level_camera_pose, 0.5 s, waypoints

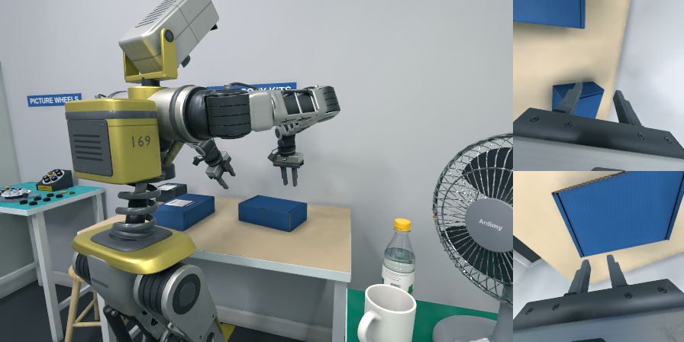R 131 256 1088, 12 98 18, -84 1 54, 31. L -118 256 1147, 35 75 56, 39 -66 64, 57. Base. Camera 415, 0 19 98, 100 1 0
R533564522512598518416501554031 L470564537535575556539434564057 B500500500

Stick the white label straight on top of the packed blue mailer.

R533564523512598518416501555031 L445565553545553572527415545047
